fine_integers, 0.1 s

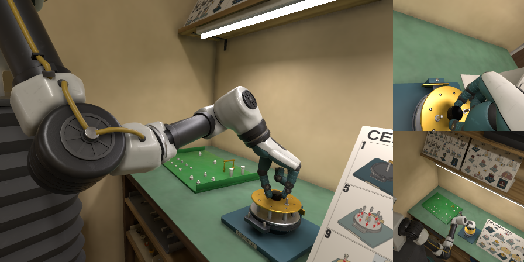R 426 -490 94, 1 0 -100, 59 -81 1, 8, tips 12 31 124, 16 64 125, 7 45 62, -10 43 56, -22 42 51. Base. Camera -58 -657 323, 74 64 -19, 66 -75 4
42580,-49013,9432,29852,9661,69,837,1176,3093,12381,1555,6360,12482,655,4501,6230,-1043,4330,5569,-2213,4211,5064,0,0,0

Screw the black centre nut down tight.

42550,-49021,9461,29876,9613,65,0,2374,6093,11181,2052,3515,11217,655,4506,6225,-1017,4274,5575,-2146,4124,5057,-2,6,0
